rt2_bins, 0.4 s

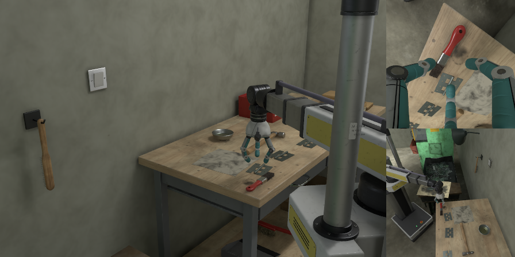R 652 166 114, 0 0 -100, 70 72 0, 57, tips 0 -37 147, 31 18 146, -32 19 147. Camera -737 511 722, 94 -7 -33, -8 -100 -2

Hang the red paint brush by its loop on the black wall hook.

0 128 128 96 128 128 128 151 128 128 128 128 128 128 128 128 128
